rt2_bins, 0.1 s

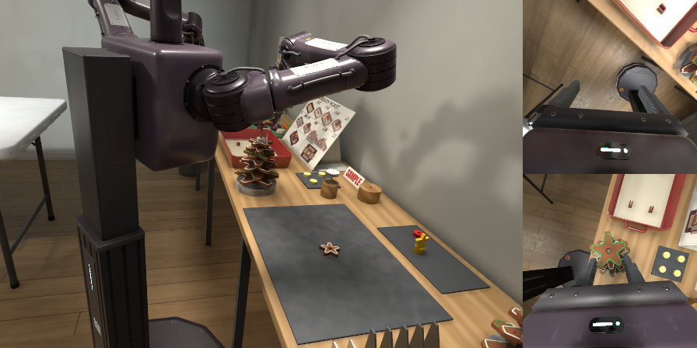R 431 15 262, 7 47 -88, 99 -15 0, 50. L 384 403 255, 0 0 -100, 5 -100 0, 110. Base. Camera -368 -758 555, 66 64 -40, 72 -68 10

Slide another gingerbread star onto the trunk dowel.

0 128 128 128 128 128 128 151 128 128 128 128 128 128 0 128 128 128
